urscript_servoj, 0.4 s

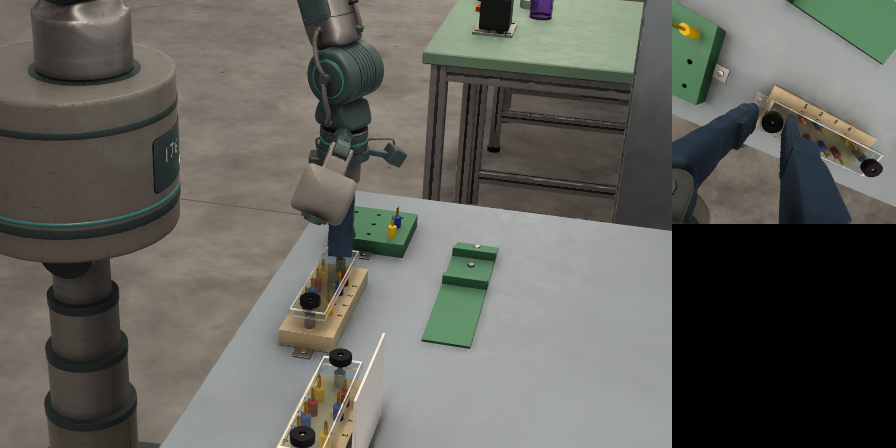R joints 31 46 110 0 24 146, 469 -264 70, 0 0 -100, 5 -100 0, 33. Torso joints 313. Camera 601 -1638 752, -9 90 -43, 99 11 3
servoj([0.5404, 0.7963, 1.9209, -0.0055, 0.4172, 2.5524])
rq_move(163)
set_torso([0.313])

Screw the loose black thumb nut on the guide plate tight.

servoj([0.5204, 0.8057, 1.8963, -0.0031, 0.4345, 1.6739])
